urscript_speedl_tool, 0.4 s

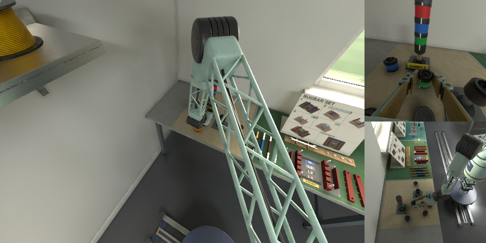R 219 827 789, 42 56 72, 87 0 -50, 48. Camera 873, 0 77 64, 100 0 0

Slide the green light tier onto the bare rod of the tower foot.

speedl(in_tool([0.167, 0.022, -0.136, 0.26, -0.05, -0.16]), a=5)
rq_move(197)
